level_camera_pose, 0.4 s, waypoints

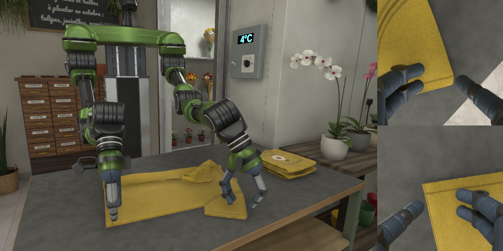R -185 327 510, 0 100 0, -31 0 95, 38, tips 0 -28 145, 12 27 147, -12 27 146. L 145 327 548, 0 100 1, 84 1 -54, 38, tips 0 28 145, 12 -27 146, -12 -27 146. Base. Camera 1166, 0 22 98, 100 -1 0
R454582377500600500469500595038t500500500i500500500m500500500 L536582387500600501584501446038t500500500i500500500m500500500 B500500500

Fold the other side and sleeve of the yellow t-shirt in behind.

R454587376500600500471500596039 L537587385500600500584500446038m500499500
